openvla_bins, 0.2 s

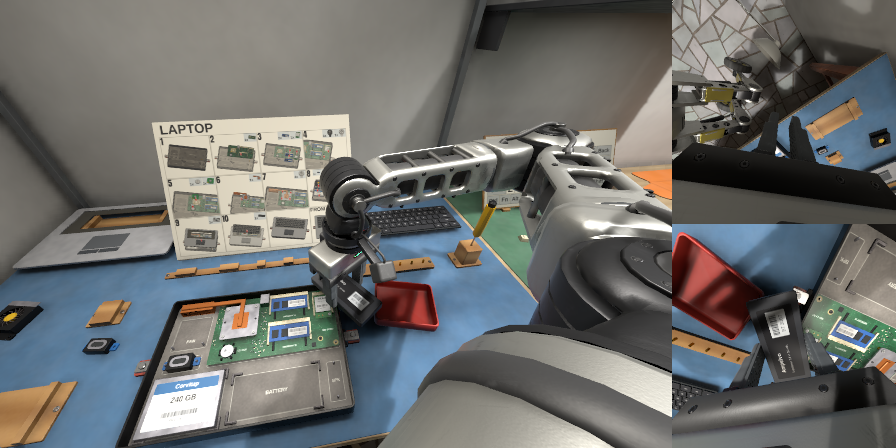R 16 115 439, 0 77 63, -72 44 -53, 55. L -381 223 85, 0 78 63, -75 -42 51, 16. Base. Head -39 39. Camera 423, 0 -78 -63

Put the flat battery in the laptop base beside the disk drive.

107 147 105 127 88 96 105 128 128 128 128 128 128 38 128 128 128 128 128
